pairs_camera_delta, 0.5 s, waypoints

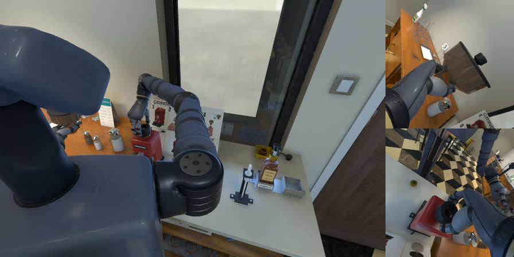R -235 2 882, -1 81 59, -33 55 -76, 66, tips 15 6 124, 24 87 126, 7 87 126, -10 40 66, -22 39 59. L -499 -21 799, 47 -49 74, 88 24 -40, 18, tips 18 -38 124, 24 -80 129, 3 -63 127, -13 -113 120, -31 -111 98. Base. Camera 763, 0 -80 -59

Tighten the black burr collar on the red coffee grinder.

R: position x=+2 y=+0 z=+1 rotation rx=+0.3 ry=+0.0 rz=-0.3 grip=-14 thumb thumb_x=+0 thumb_y=+11 thumb_z=+0 index index_x=+0 index_y=-10 index_z=+0 middle middle_x=+0 middle_y=-11 middle_z=+0 ring ring_x=+0 ring_y=+0 ring_z=-1 little little_x=+0 little_y=+0 little_z=+0 | L: position x=+1 y=-1 z=-1 rotation rx=+0.0 ry=-0.1 rz=+0.1 grip=-15 thumb thumb_x=+3 thumb_y=-19 thumb_z=-6 index index_x=-1 index_y=+11 index_z=-1 middle middle_x=+0 middle_y=+4 middle_z=-1 ring ring_x=+0 ring_y=+0 ring_z=+0 little little_x=+0 little_y=-1 little_z=-1 | base forward=+0 left=+0 turn_left=+0.0
